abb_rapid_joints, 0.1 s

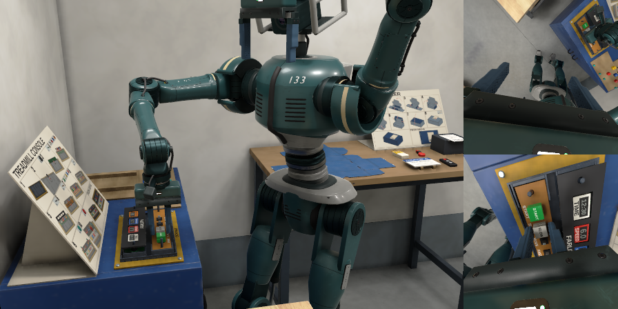R joints 91 22 -109 85 -87 72 7, 494 -85 945, 0 0 -100, 82 -57 0, 28. L joints 156 30 -121 84 -37 106 -134, 379 172 1385, 0 0 -100, 0 -100 0, 110. Torso joints 471. Base. Camera 1129 798 1472, -68 -67 -30, -70 72 -2
T_ROB_R: MoveAbsJ [90.9,22.1,-108.6,85.0,-87.4,72.1,7.3], vmax, fine, tool0;
T_ROB_R: g_MoveTo 28.3;
T_ROB_L: MoveAbsJ [156.2,29.6,-120.7,83.6,-36.9,105.6,-134.4], vmax, fine, tool0;
T_ROB_L: g_MoveTo 110.0;
Set_torso [471.4];
Set_base [0.0,0.0,0.0];

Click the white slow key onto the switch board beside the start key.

T_ROB_R: MoveAbsJ [90.9,22.2,-108.6,85.2,-87.5,72.0,7.5], vmax, fine, tool0;
T_ROB_R: g_MoveTo 36.4;
